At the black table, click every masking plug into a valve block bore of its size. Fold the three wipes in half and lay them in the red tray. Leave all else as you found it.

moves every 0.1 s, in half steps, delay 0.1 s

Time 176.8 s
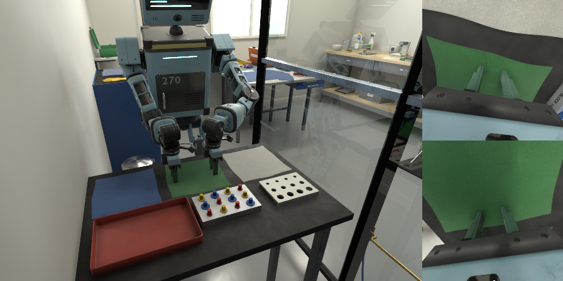C527 R465656467501600500530500405034e431615535 L505657480500600499529499404034e549593543

hold
R499508502
R499508502500500500495 L500506500501500498495
hold
hold
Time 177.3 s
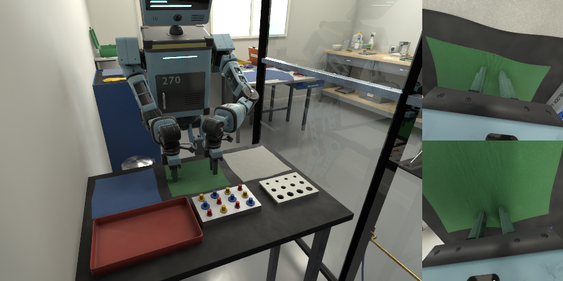C527 R465656467500600499530499405029e431615535 L505657479500600499529499404029e548592543

hold
R499506502502500501495 L499508502502500501494
hold
R500508500 L501506503
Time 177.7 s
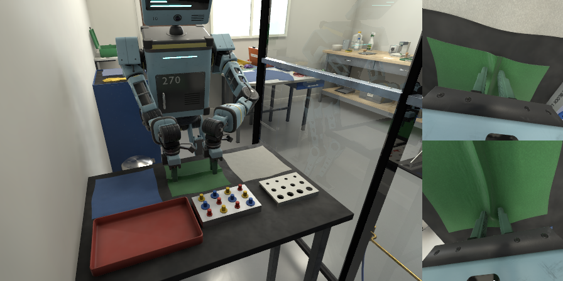C527 R465656467500600500530500405024e431615535 L505657479500600499529499404024e548592543

R500508500501500498500
R499508502501500498494 L501506503500500500495
L501508503
hold
